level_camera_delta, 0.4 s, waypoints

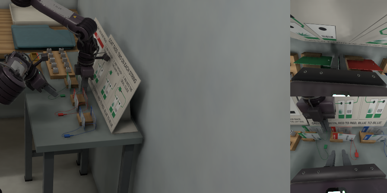R -248 984 1677, 64 71 31, 43 0 -90, 21. L -137 1023 1792, 0 100 0, 31 0 -95, 3. Base. Camera 1050, 6 50 87, 99 -12 0

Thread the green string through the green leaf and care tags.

R500500500 L512513502500500499502 B500500500
